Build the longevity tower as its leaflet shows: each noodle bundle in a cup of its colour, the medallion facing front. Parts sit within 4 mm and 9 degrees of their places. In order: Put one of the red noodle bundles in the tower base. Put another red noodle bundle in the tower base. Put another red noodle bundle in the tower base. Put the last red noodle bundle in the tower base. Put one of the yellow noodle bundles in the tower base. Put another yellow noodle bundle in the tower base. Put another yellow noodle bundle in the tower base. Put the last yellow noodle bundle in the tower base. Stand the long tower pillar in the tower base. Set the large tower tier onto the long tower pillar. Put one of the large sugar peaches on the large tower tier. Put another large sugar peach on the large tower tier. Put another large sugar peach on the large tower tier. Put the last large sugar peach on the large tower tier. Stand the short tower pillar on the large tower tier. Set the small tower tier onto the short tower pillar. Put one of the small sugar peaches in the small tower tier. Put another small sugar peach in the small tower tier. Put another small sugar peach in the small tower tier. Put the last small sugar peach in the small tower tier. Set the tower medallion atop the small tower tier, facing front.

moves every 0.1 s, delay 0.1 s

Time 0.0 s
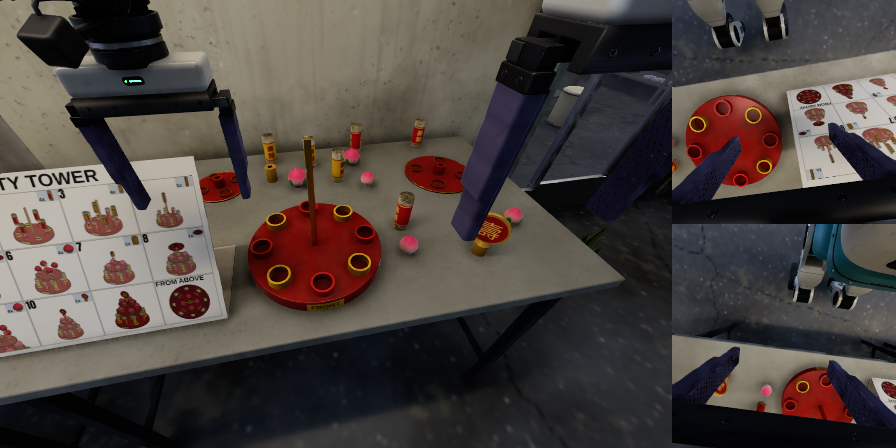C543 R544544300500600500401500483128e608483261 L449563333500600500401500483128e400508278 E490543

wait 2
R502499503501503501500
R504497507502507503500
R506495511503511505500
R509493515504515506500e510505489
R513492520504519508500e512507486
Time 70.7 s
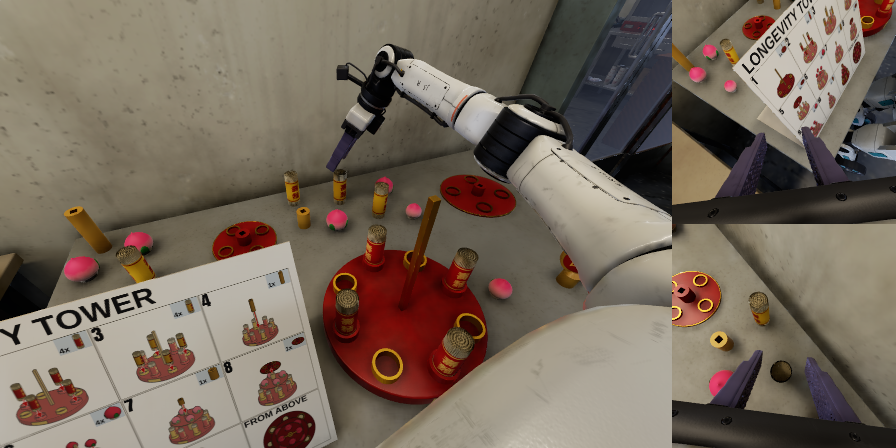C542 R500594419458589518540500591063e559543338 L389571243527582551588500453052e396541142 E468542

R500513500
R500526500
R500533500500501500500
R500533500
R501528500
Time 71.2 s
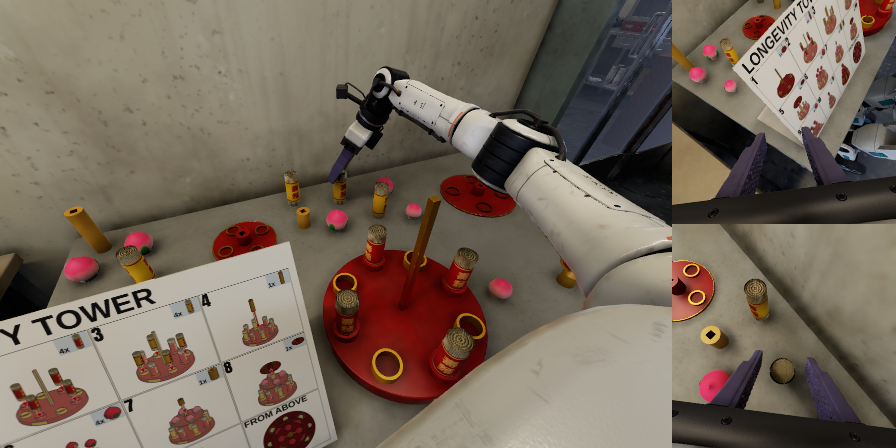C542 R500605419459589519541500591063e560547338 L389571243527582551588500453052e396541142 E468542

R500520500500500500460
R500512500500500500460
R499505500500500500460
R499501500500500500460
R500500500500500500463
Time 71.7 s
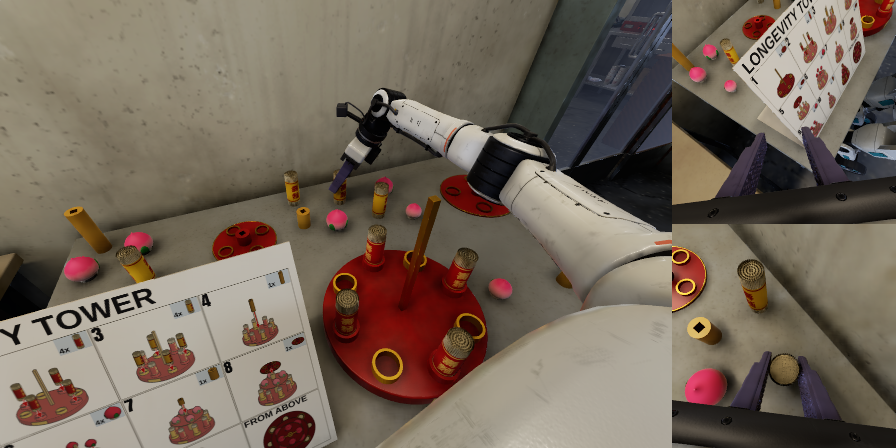C542 R500613419458589519541500591035e559551338 L389571243527582551588500453052e396541142 E468542

hold
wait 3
R502490497
R505480492
R512478480
R519482468500499500500
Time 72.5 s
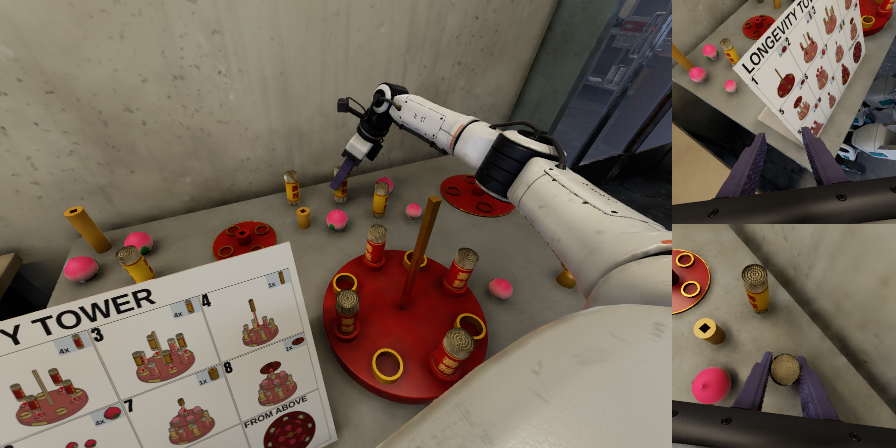C542 R501609417459589519542500591035e563550337 L389571243527582551588500453052e396541142 E468542

R524486461
R525489458
R525490457
R525490457
R525490457
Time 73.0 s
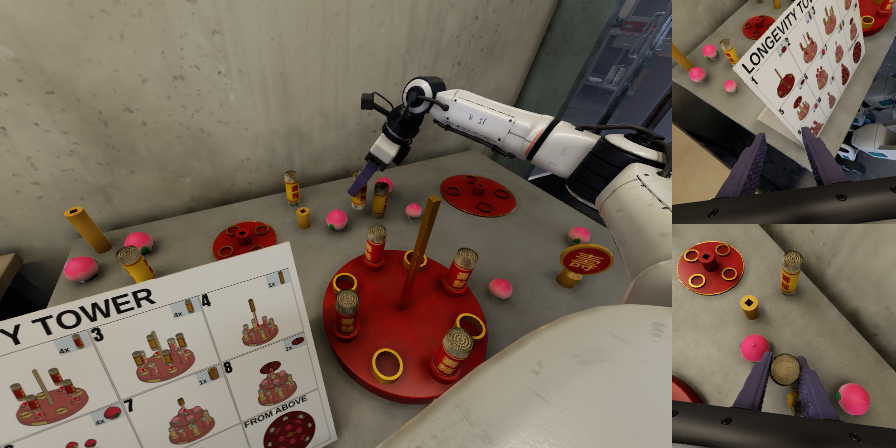C542 R513601396459589520541499591035e592548328 L389571243527582551588500453052e396541142 E468542

R526491457
R526492457498499500500
R525491457
R525492457499499500500
R525493457
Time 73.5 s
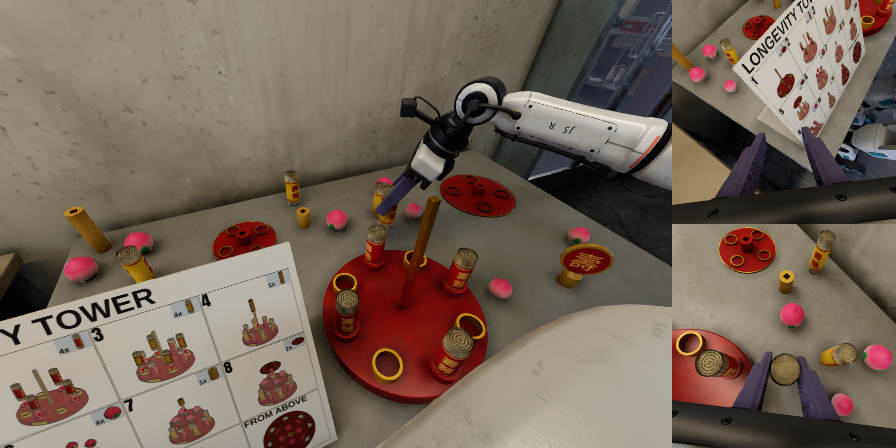C542 R527596372459589519541499591035e612542311 L389571243527582551588500453052e396541142 E468542

R523495462
R520498468499499500500
R513503478
R507509488
R503508495e503502495 L499500500
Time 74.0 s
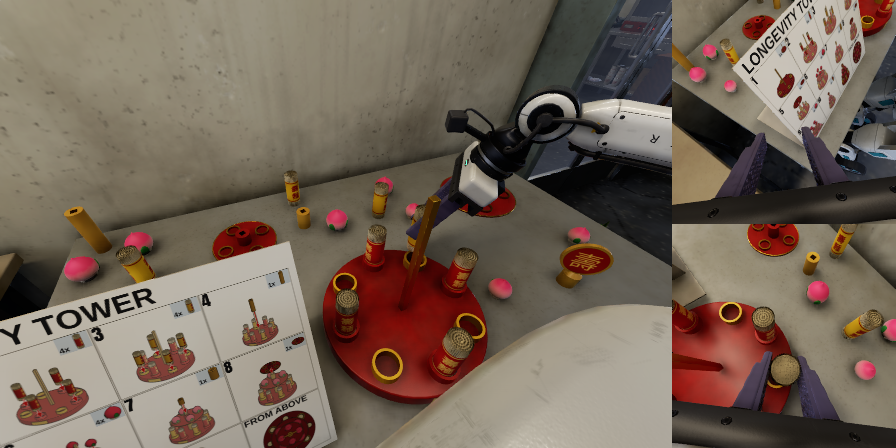C542 R538594354458589519540499592035e623534292 L389571243527582551588500453052e396541142 E468542

hold
hold
hold
R500504501
R500509501500500501500
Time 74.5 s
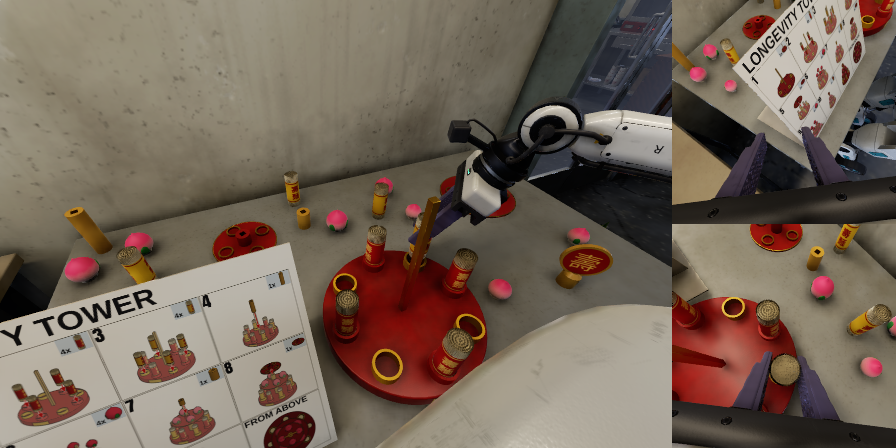C542 R539597352458589518539500592035e624535291 L389571243527582551588500453052e396541142 E468542

R500510500
R501510500
R500511500
R500511500
R500509500
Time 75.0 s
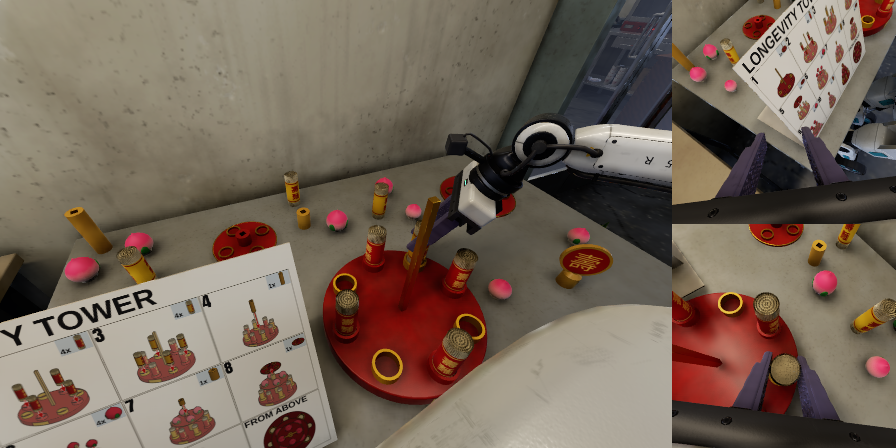C542 R539602352458589518539500592035e624534291 L389571243527582551588500453052e396541142 E468542

R500506500
R500503500
hold
hold
R500501500500500500517
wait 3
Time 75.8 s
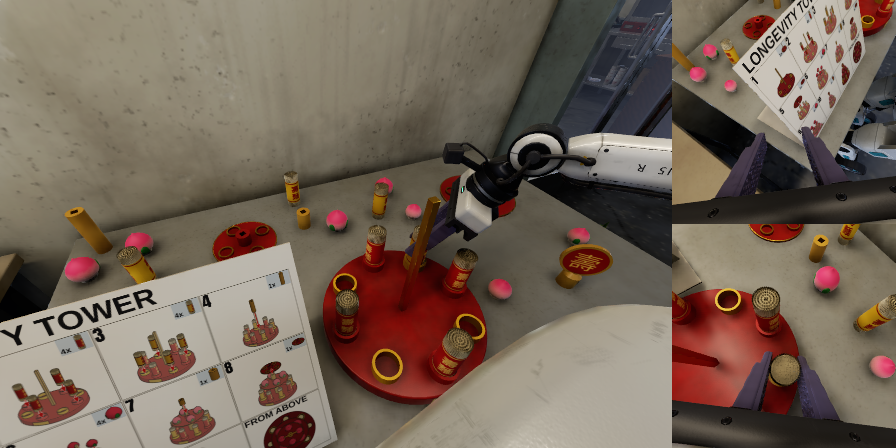C542 R539605352458589518539500592035e624534292 L389571243527582551588500453052e396541142 E468542

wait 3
R500500500
hold
hold
R500488500
R499475501
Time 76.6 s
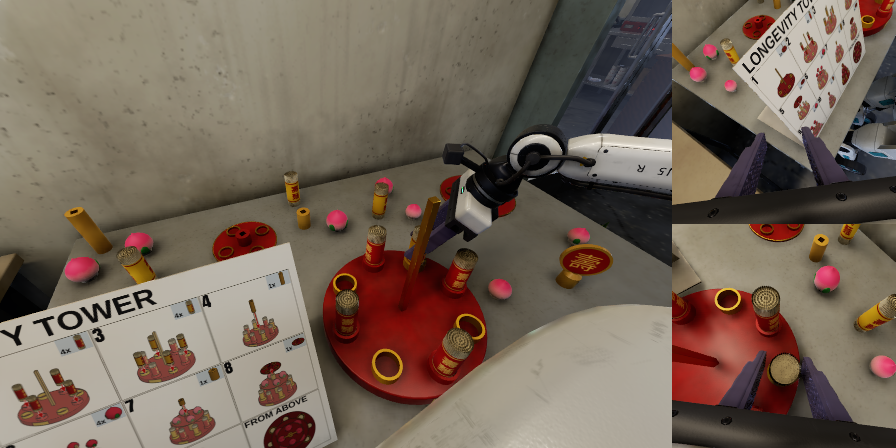C542 R539605352458589518539500592052e624534291 L389571243527582551588500453052e396541142 E468542

R495463504501502502500
R490457509501503503511
R482460516501503503500
R473468524501503503500
R467479529502504503500
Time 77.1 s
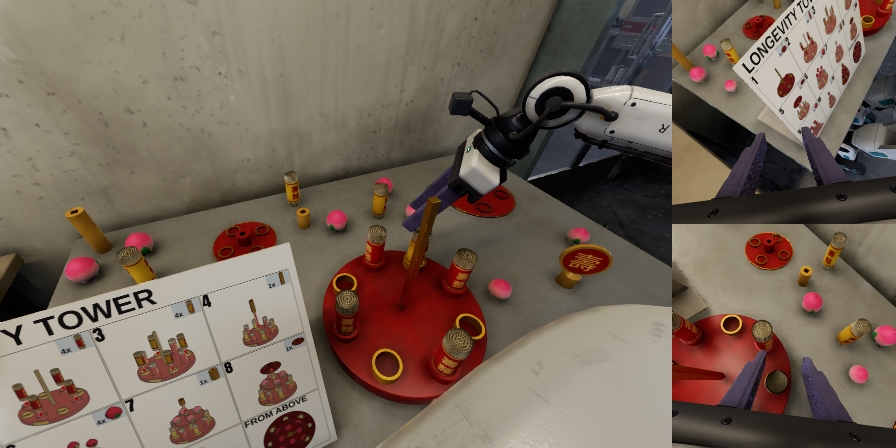C542 R534586357455587521543500590052e622535295 L389571243527582551588500453052e396541142 E468542

R464488532502504504500
R463496533502504504500
R462501534502504503500
R462504534503504503500
R463506534503504504500e470508526
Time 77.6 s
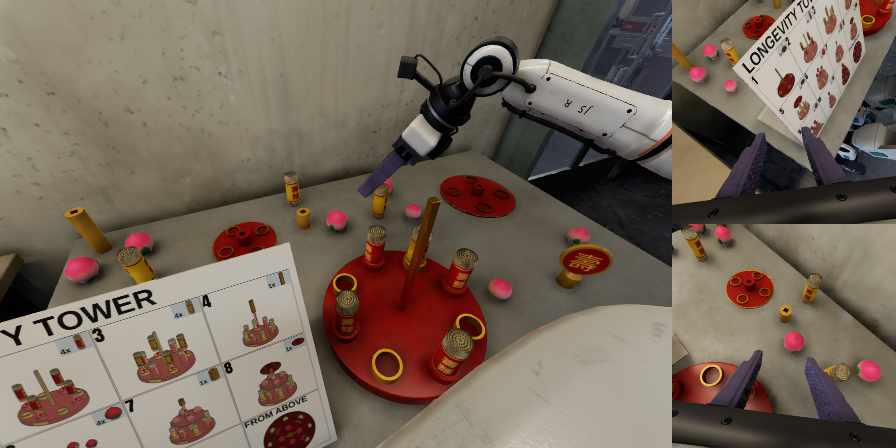C542 R515580374452584526549501587063e608542316 L389571243527582551588500453052e396541142 E468542

R463507534503504504500e470506523
R463507534503504504500
R463508534503503503500
R463508534503504503500
R463508534504504503500
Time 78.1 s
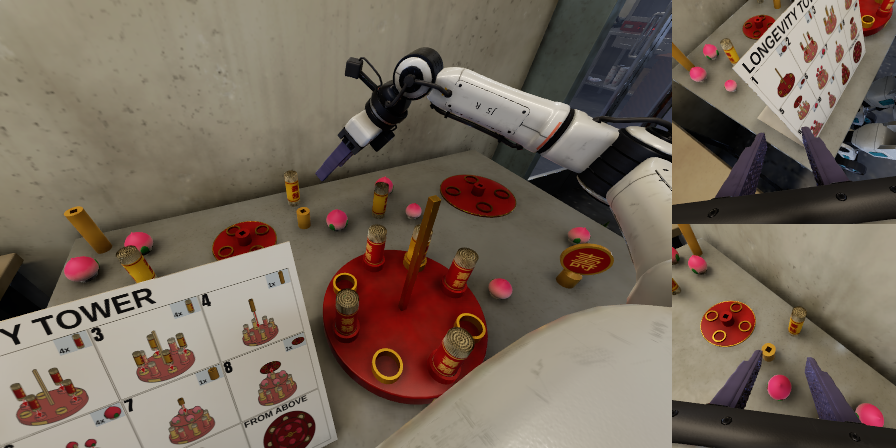C542 R494583393449579533555501584063e589546329 L389571243527582551588500453052e396541142 E468542

R464508534504504503500
R464509534503504504500
R465510534503504503500
R469510530504504502500
R475510524503503502500
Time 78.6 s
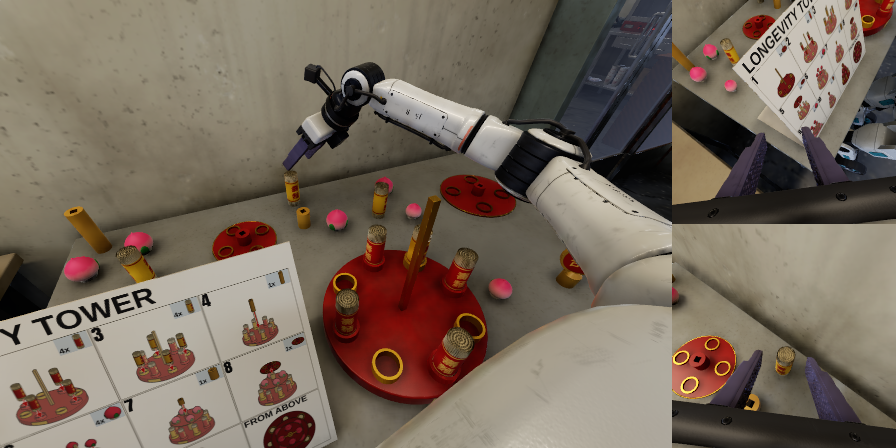C542 R474588412447575539560501580063e566550337 L389571243527582551588500453052e396541142 E468542

R485512516503502502500
R493512509
R499509504
hold
hold
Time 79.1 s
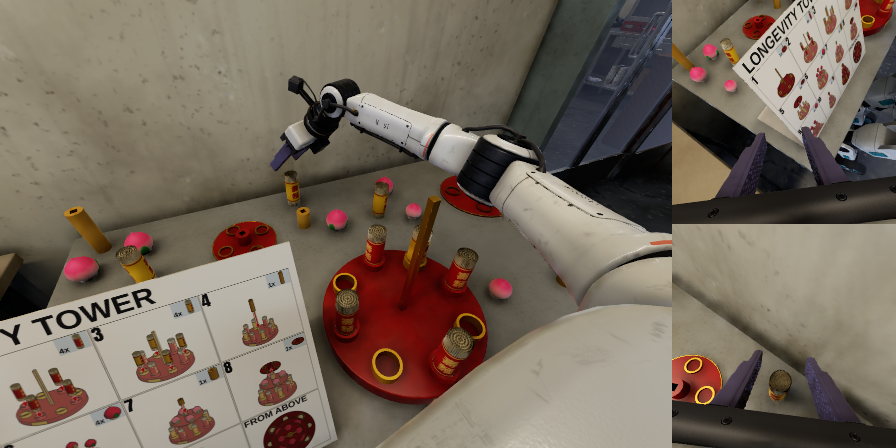C542 R466593419446572543563500578063e556552338 L389571243527582551588500453052e396541142 E468542

hold
R500512500
R499524500
R499531501
R500532501
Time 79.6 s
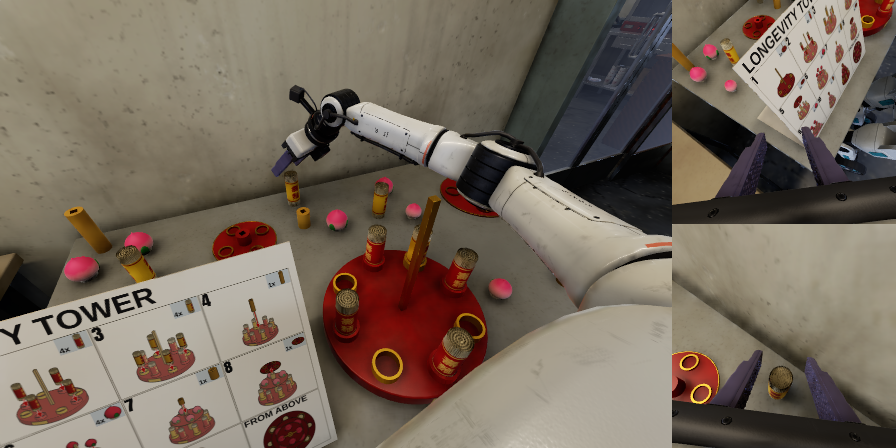C542 R466599419446572544563500578063e556554337 L389571243527582551588500453052e396541142 E468542

R500527500
R500519499500500501460
R500511500500500500460
R501504501500501500460
hold
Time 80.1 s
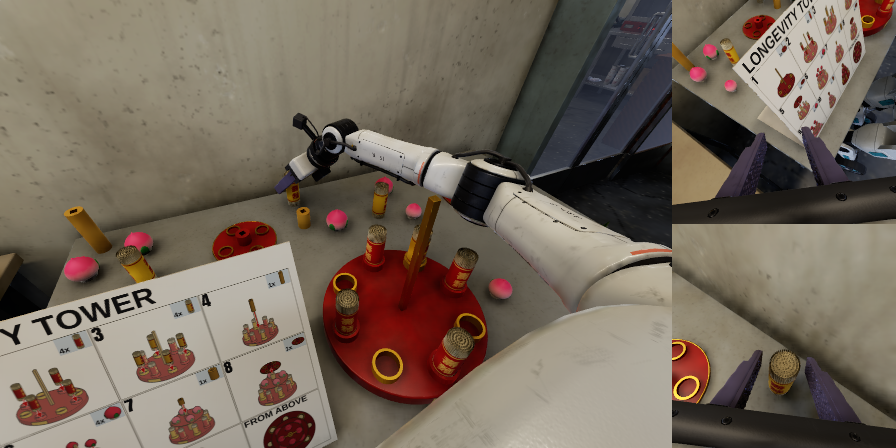C542 R466611419446572544563500578063e555560336 L389571243527582551588500453052e396541142 E468542

R500500500500500500460
R500500500500500500465
hold
hold
hold
R500489499500498500500
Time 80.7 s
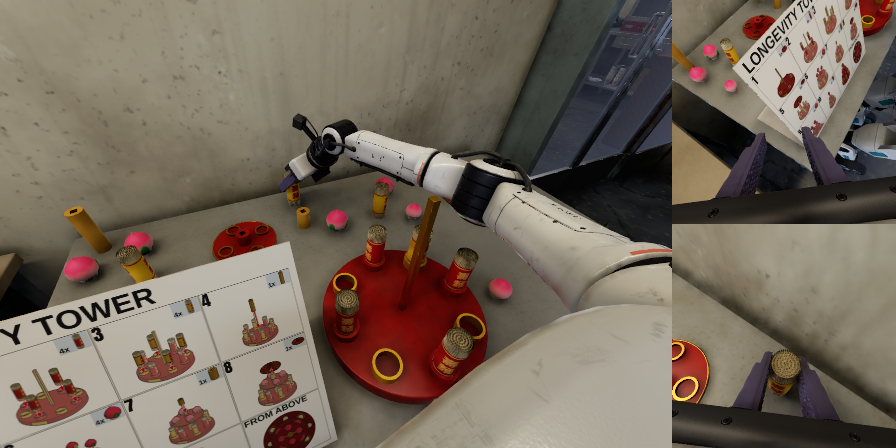C542 R466611419446572544563500577035e555560336 L389571243527582551588500453052e396541142 E468542

R500477497500495500500
R502467491500490500500
R505464482500486500500
R509469474500484500500
R512476467500483500500
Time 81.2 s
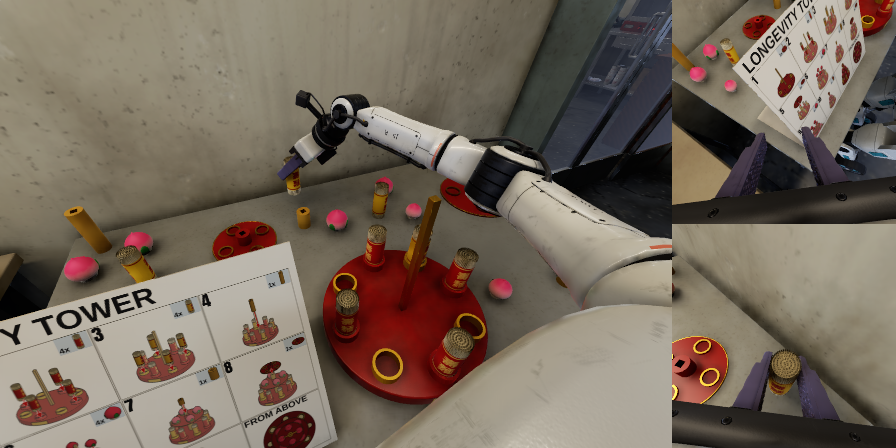C542 R467597413440572535550500587035e559556337 L389571243527582551588500453052e396541142 E468542

R514483462500482500500
R515489459499482500500
R516493457499482500500
R517497457499482500500
R517499457499483500500
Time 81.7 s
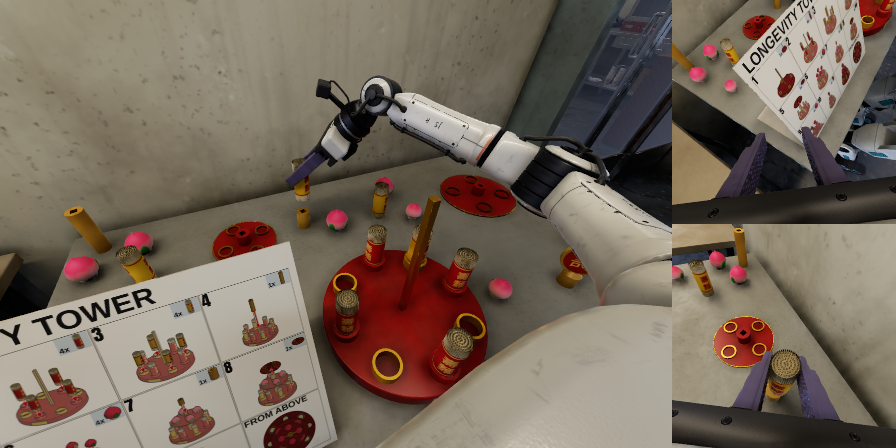C542 R475590392432572514519499598035e575554334 L389571243527582551588500453052e396541142 E468542

R517500456499483500500
R517500457499482500500
R518501457499482500500e519495492
R518501457499482500500e519495491
R518501457500483500500
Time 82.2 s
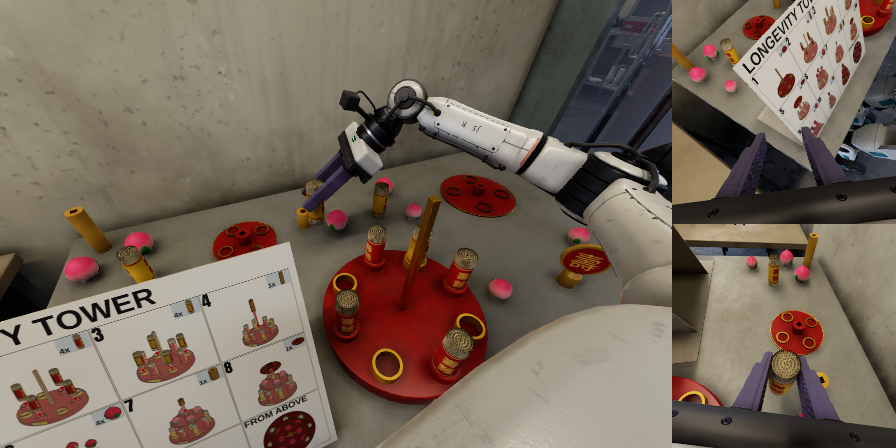C542 R485590368431572491486499599035e588554329 L389571243527582551588500453052e396541142 E468542

R519502456499483499500
R519502457499482499500
R519502458499482500500
R518504458499483500500
R517505463499485500500
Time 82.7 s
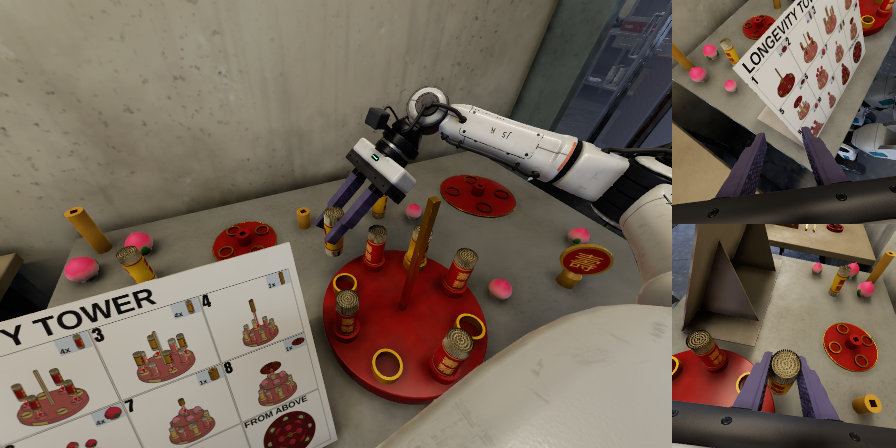C542 R495590344438572469455499589035e597553323 L389571243527582551588500453052e396541142 E468542

R514506470500487500500
R509509481500491500500
R505511491499496499500
R502507496499498499500
R500502499
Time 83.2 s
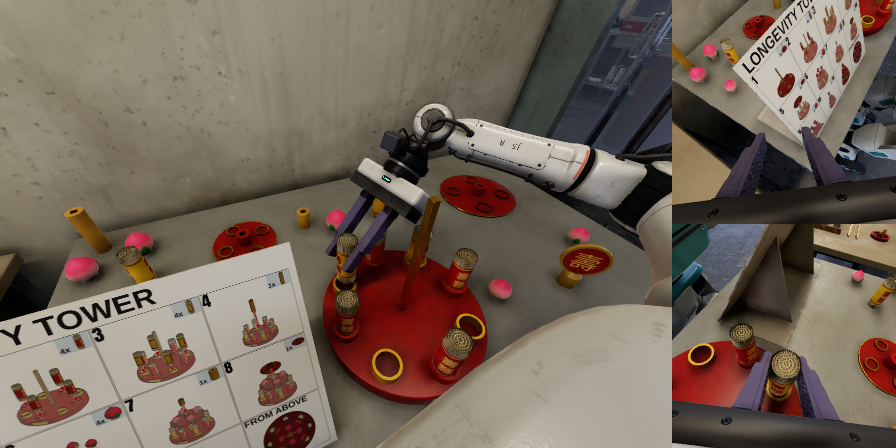C542 R500595333445572458440501580035e601553320 L389571243527582551588500453052e396541142 E468542

hold
hold
R499504501
R498508500500500501500
R499510500
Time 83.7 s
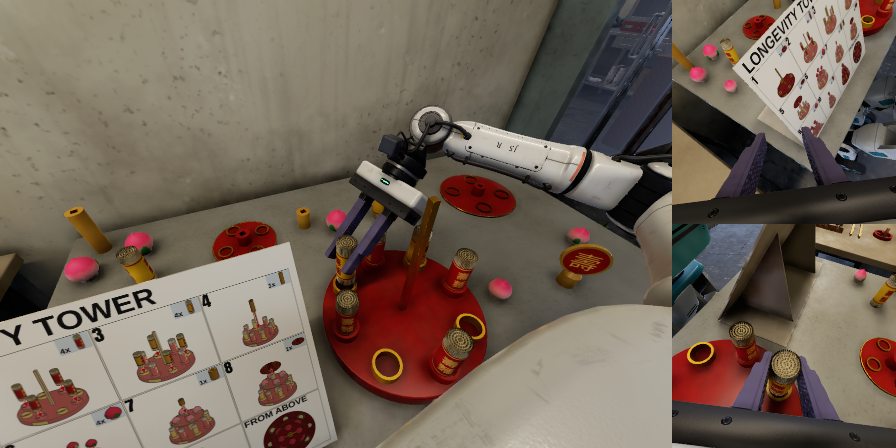C542 R500596333445572458440500580035e600553321 L389571243527582551588500453052e396541142 E468542

R500511500
R500512500
R500512500
R500509500
R500506500
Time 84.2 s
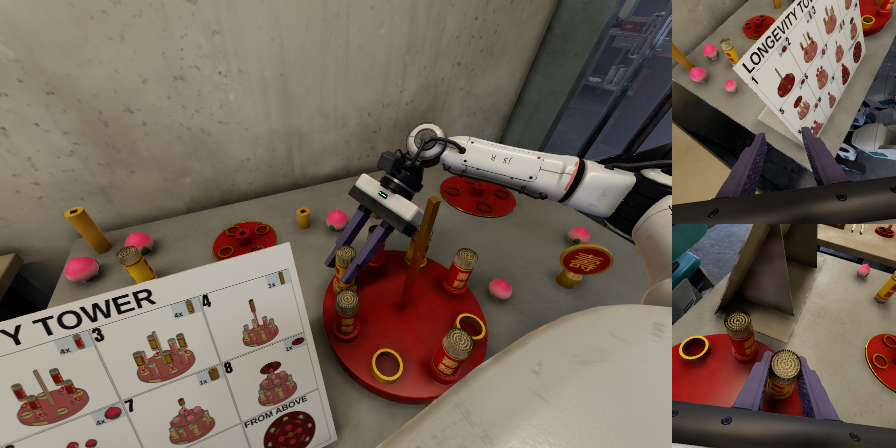C542 R500603333444572458440500580035e600555320 L389571243527582551588500453052e396541142 E468542

hold
hold
R500500500500500500517
hold
hold
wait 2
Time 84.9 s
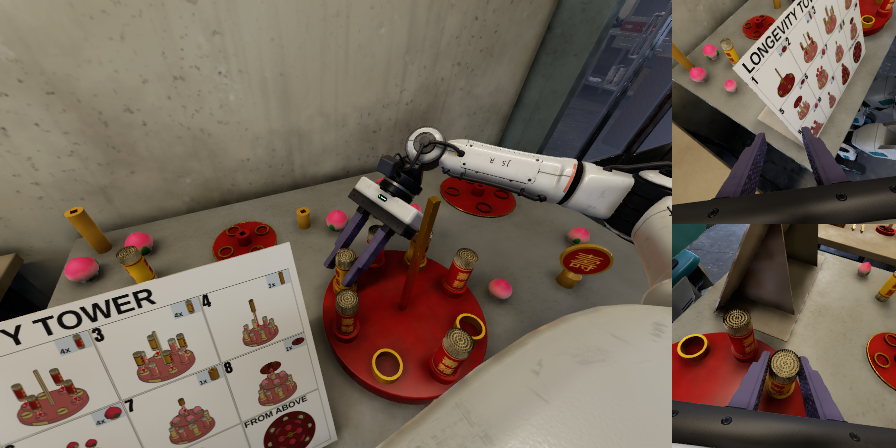C542 R500604333444572458440500580051e600555320 L389571243527582551588500453052e396541142 E468542

hold
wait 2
R500488501500501500500
R500475501501502500500
R501463504501504499500
R502455508501507498511
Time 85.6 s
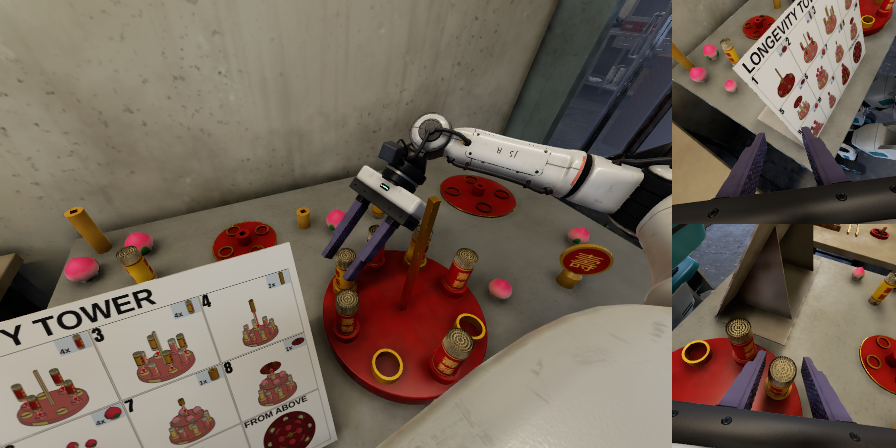C542 R500596333444572460442499581052e601554320 L389571243527582551588500453052e396541142 E468542

R505455516501508498500
R509460525501509498500
R513472536501509498500
R516484543501508498500
R517496547501508498500e493496506
